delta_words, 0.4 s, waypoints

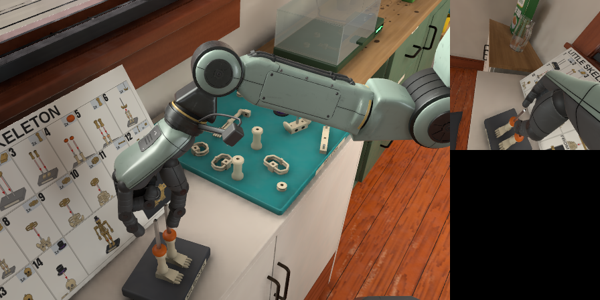R -110 540 487, 5 99 -14, -95 0 -32, 19, tips 20 30 149, 20 83 150, 8 52 89, -13 48 80. Camera 694, 0 63 78, 100 0 0

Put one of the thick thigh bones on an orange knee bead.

R right 31 up 38 away 61 ccw 2 open 3t500497500i500501500m500500500r500500500
